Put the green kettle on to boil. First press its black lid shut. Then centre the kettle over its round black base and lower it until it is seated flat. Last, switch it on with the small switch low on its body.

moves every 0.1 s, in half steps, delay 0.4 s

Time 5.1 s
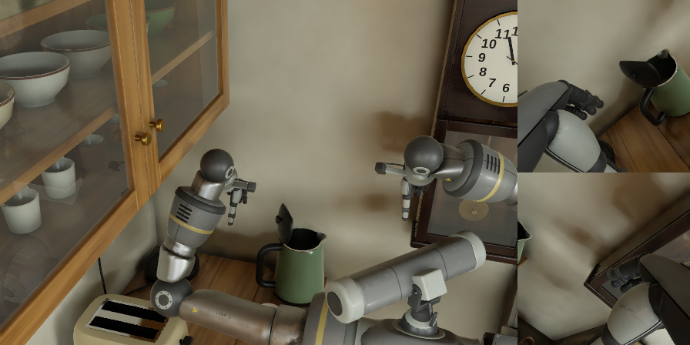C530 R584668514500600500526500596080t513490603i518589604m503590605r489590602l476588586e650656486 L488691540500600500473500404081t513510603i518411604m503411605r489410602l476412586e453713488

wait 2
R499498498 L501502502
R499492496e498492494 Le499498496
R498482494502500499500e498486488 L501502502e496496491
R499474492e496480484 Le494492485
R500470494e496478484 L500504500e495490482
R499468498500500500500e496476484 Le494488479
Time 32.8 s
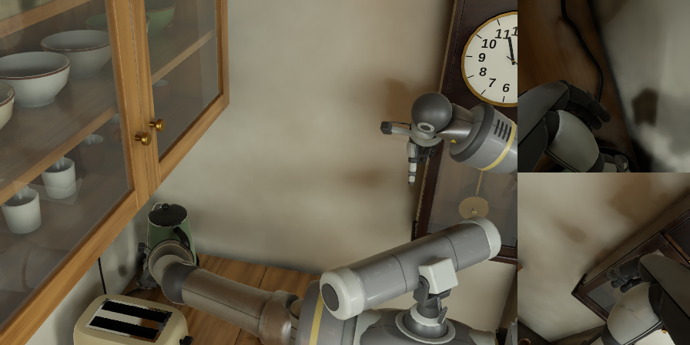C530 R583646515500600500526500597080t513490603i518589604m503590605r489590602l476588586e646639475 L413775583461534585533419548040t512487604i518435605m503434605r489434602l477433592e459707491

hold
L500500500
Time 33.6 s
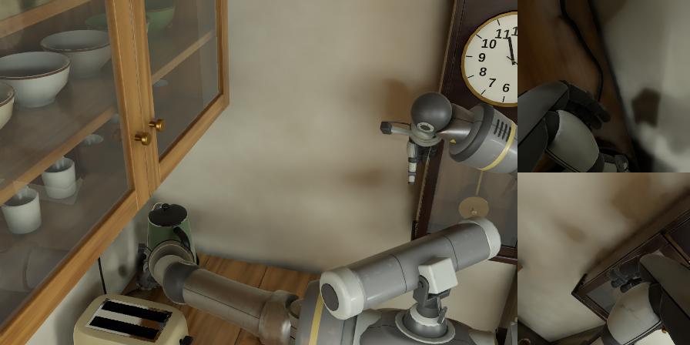C530 R584646514500600500526500597080t513490603i518589604m503590605r489590602l476588586e646639475 L413775583461534585533418548040t512487604i518435605m503434605r489434602l478433592e460707492

L502470493t500507500i500493500m500493500r500493500l499491499
L502450476t500510500i500490500m500490500r500490500
L502440454t500511500i500489500m500489500r500490500l500493499
L504438432t500511500i500489500m500489500r500489500l500494498
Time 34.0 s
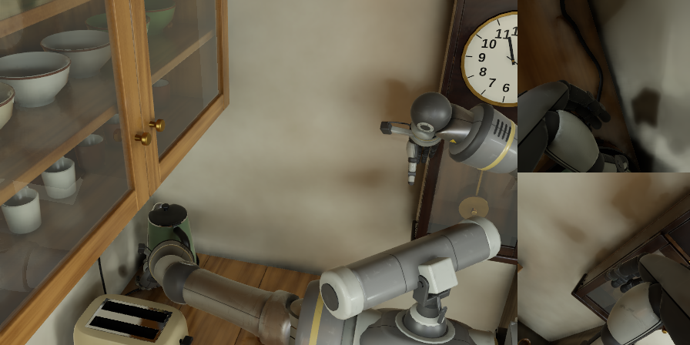C530 R584646514500600500526500597080t513490603i518589604m503590605r489590602l476588586e646639475 L413775583461534585533419548040t512487604i518435605m503434605r489434602l477433592e459707491

L507442416t500511500i500491500m500489500r500489500l500492497
L508446414t500511499i500491499m500490500r500490500l500493496
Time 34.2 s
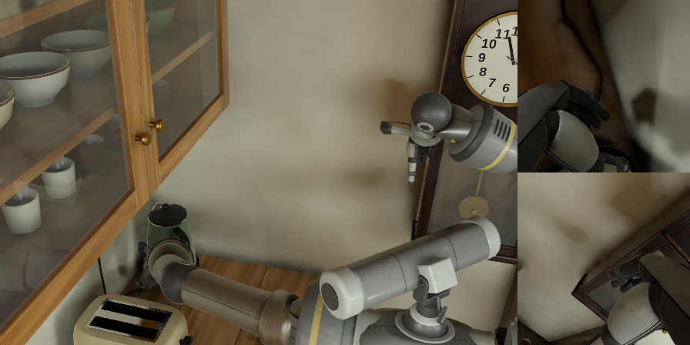C530 R584646515500600500526500597080t513490603i518589604m503590605r489590602l476588586e646639475 L413771582461534585533419548049t512491605i518430605m503429605r489429602l477427591e456704487

L506452421i500494499
L506462436l499495497
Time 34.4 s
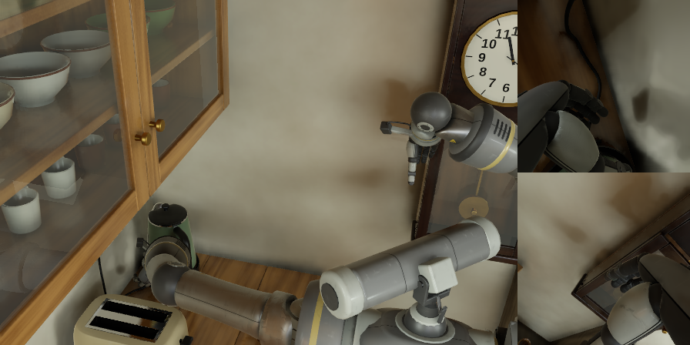C530 R584646514500600500526500597080t513490603i518589604m503590605r489590602l476588586e646639475 L414764576461534585533419548063t512498605i518422606m503422605r489422603l477422591e451700478

L504474454e491492448
L503486473e495500465
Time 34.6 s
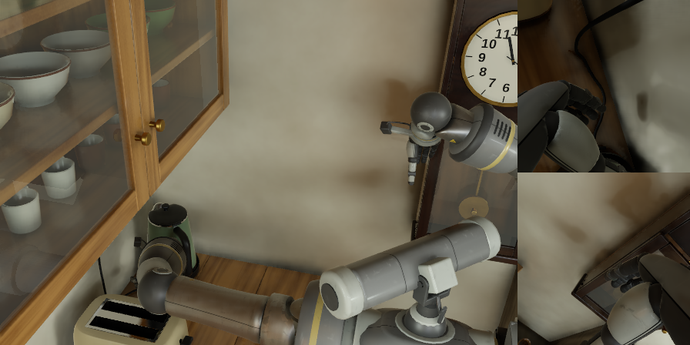C530 R584646514500600500526500597080t513490603i518589604m503590605r489590602l476588586e646639475 L414758567461534585533419548078t512506605i518416605m503415606r489415603l477419589e447696467

hold
hold
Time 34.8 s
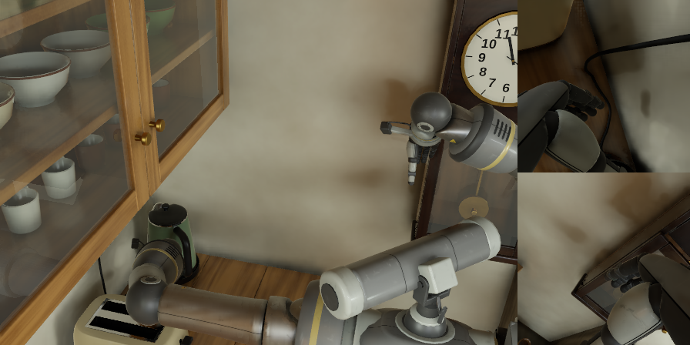C530 R584646514500600500526500597080t513490603i518589604m503590605r489590602l476588586e646639475 L415753558461534585533419548081t512510603i518411604m503411606r489411603l477417588e445694459

hold
L500500500
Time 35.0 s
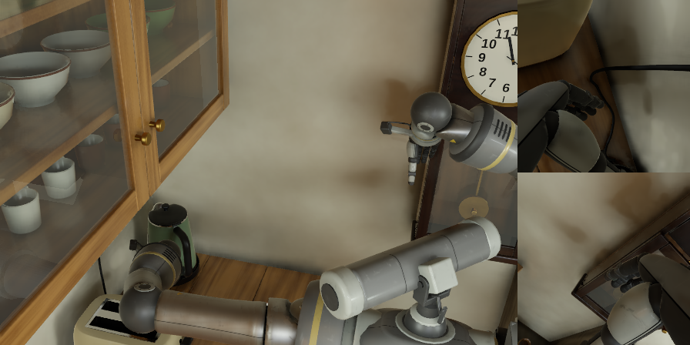C530 R584646514500600500526500597080t513490603i518589604m503590605r489590602l476588586e646639475 L415750554461534585533418548081t512511603i518412604m503411606r489410603l477415588e445694455

hold
hold
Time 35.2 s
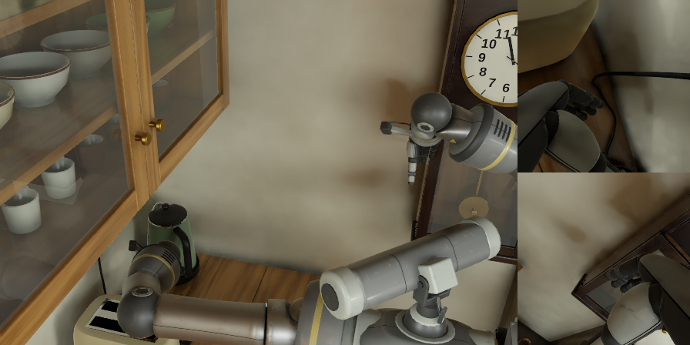C530 R584646514500600500526500597080t513490603i518589604m503590605r489590602l476588586e646639475 L416750553461534585533418548081t512511603i518412605m503411606r489410603l477415587e445694454

hold
hold
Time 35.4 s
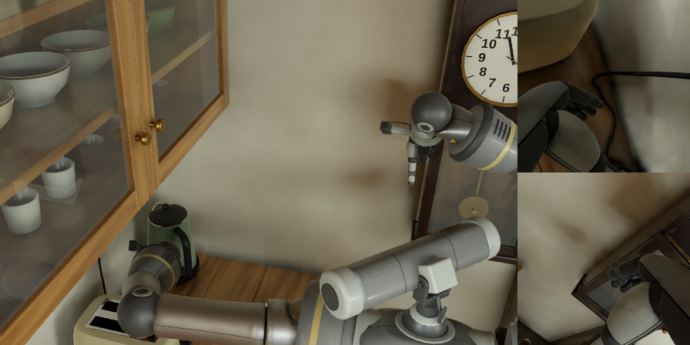C530 R584646514500600500526500597080t513490603i518589604m503590605r489590602l476588586e646639475 L416750553461534585533418548081t512511603i518412605m503411606r489410603l477415587e445694454

hold
hold
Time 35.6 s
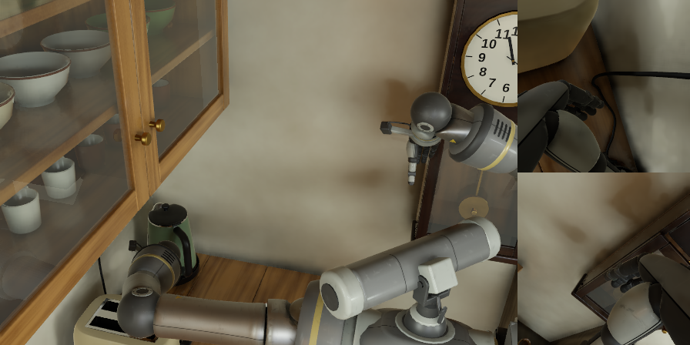C530 R584646514500600500526500597080t513490603i518589604m503590605r489590602l476588586e646639475 L416750553461534585533418548081t512511603i518412605m503411606r489410603l477415587e445694454

hold
hold
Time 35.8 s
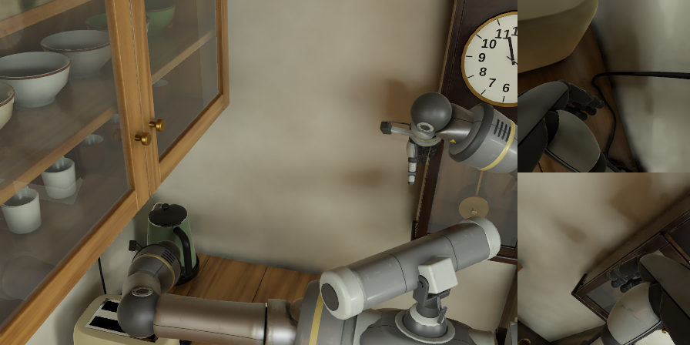C530 R584646514500600500526500597080t513490603i518589604m503590605r489590602l476588586e646639475 L416750553461534585533418548081t512511603i518412605m503411606r489410603l477415587e445694454

hold
hold
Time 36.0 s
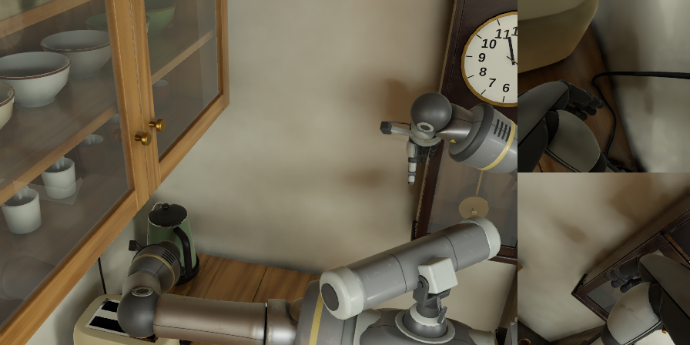C530 R584646514500600500526500597080t513490603i518589604m503590605r489590602l476588586e646639475 L416750553461534585533418548081t512511603i518412605m503411606r489410603l477415587e445694454

done
